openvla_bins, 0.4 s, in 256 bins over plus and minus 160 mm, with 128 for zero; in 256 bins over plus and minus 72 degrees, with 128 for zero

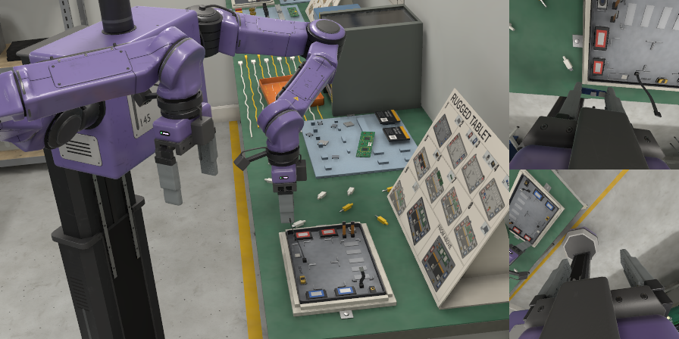R -102 19 1165, 8 88 46, -49 44 -75, 94. L 70 88 1545, 9 88 47, -4 47 -88, 45. Base. Camera 882, -8 -88 -46

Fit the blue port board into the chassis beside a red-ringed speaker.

128 128 128 128 128 128 255 116 151 101 127 124 126 112 128 128 128
